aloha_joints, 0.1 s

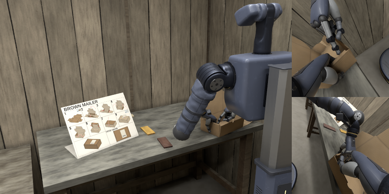R joints 10 37 -39 126 41 -65 -6, 379 -73 889, 3 7 -100, 54 84 7, 0, tips 33 78 95, 29 110 122, 6 40 63, -10 38 59, -22 37 55. L joints 20 17 -38 97 -131 74 139, 442 18 825, 0 1 -100, -19 98 1, 4, tips 16 -44 122, 22 -63 125, 4 -61 123, -12 -58 119, -27 -62 109. Torso joints 769. Base. Camera -893 744 1522, 93 -22 -30, -24 -97 -4
[0.352, 0.294, -0.664, 1.687, -2.284, 1.293, 2.430, 0.04, 0.016, -0.044, 0.122, 0.022, -0.063, 0.125, 0.004, -0.061, 0.123, -0.012, -0.058, 0.119, -0.027, -0.062, 0.109, 0.178, 0.639, -0.673, 2.201, 0.710, -1.140, -0.097, 0.00, 0.033, 0.078, 0.095, 0.029, 0.110, 0.122, 0.006, 0.040, 0.063, -0.010, 0.038, 0.059, -0.022, 0.037, 0.055, 0.769, 0.000, 0.000, 0.000]

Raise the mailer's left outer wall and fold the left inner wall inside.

[0.351, 0.294, -0.664, 1.684, -2.283, 1.289, 2.426, 0.00, 0.018, -0.063, 0.114, 0.021, -0.047, 0.119, 0.004, -0.055, 0.120, -0.012, -0.055, 0.118, -0.027, -0.062, 0.109, 0.186, 0.635, -0.675, 2.213, 0.708, -1.156, -0.085, 0.00, 0.033, 0.078, 0.095, 0.029, 0.110, 0.121, 0.005, 0.040, 0.063, -0.010, 0.037, 0.059, -0.022, 0.037, 0.055, 0.769, 0.000, 0.000, 0.000]
